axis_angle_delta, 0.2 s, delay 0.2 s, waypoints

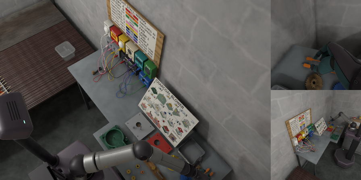R 669 -460 57, 62 1 -79, 0 -100 -1, 10, tips 15 29 125, 15 64 125, 6 44 75, -10 40 66, -21 39 60. Base. Camera 113 -385 1634, 32 38 -87, 79 -62 1

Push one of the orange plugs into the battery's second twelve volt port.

position: 2.7 0.6 -3.3; rotation: -0.10 -0.13 -0.99 0.2; gripper: 1.1; thumb: 0.1 -0.1 0.0; index: 0.0 -0.1 0.0; middle: 0.0 0.0 0.0; ring: 0.0 0.0 -0.1; little: 0.0 0.0 0.0
base: 0.0 -0.1 0.0
